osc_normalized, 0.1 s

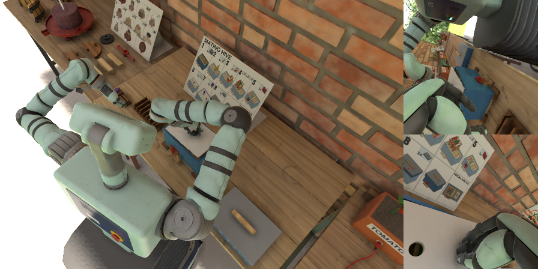R 409 -16 164, -1 -7 -100, 63 -77 5, 10, tips 12 31 105, 19 55 107, 3 52 106. L 355 300 200, 40 -14 -91, 26 96 -4, 14, tips 13 -21 104, 13 -58 105, 6 -37 62. Base. Camera -64 -353 1071, 45 28 -85, 53 -85 0

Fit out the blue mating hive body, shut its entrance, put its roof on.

[0.006, 0.011, -0.012, 0.004, -0.030, 0.000, 1.00, 0.000, 0.000, 0.000, 0.000, 0.000, 0.000, 0.000, 0.000, 0.000, 0.000, 0.000, 0.000, 0.000, 0.000, 0.000, 0.64, 0.000, 0.000, 0.000, 0.000, 0.000, 0.000, 0.000, 0.000, 0.000, 0.000, 0.000, 0.000]
